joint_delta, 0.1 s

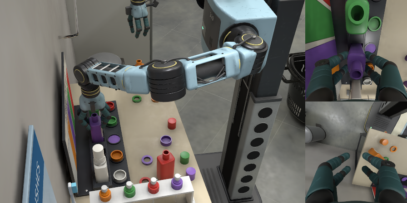R joints 113 86 -111 136 92 -90 -58, 336 -294 1000, 0 0 -100, -32 95 0, 28, tips 19 -22 131, 19 22 131, -19 22 131, -19 -22 131. L joints 96 29 -113 80 -82 71 -127, 536 144 908, 0 1 -100, -100 -6 0, 32, tips 19 25 130, 19 -24 130, -19 -23 130, -19 24 130. Torso joints 722. Base. Camera 460 1059 1789, -10 -75 -66, -99 13 0

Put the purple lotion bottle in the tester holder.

Ri500500500m500500500r500499500 L495500498500496494501485t500486496i500524491m500524491r500474490 B500500500
